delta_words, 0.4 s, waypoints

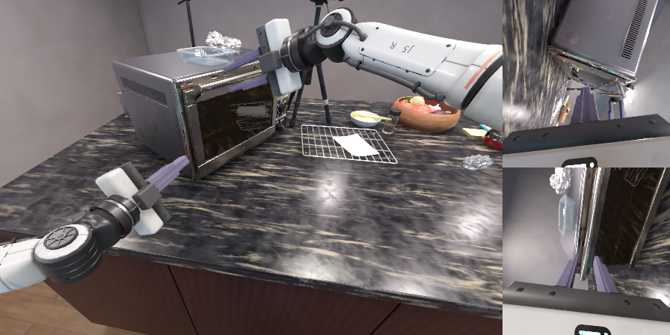R -46 136 553, -73 39 56, 29 92 -25, 36. L -163 288 412, 33 7 94, -43 -88 21, 0. Camera 473, 0 59 81, 100 0 0

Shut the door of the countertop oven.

R right 39 up 20 near 31 tipaway 0 L right 0 tipaway 0
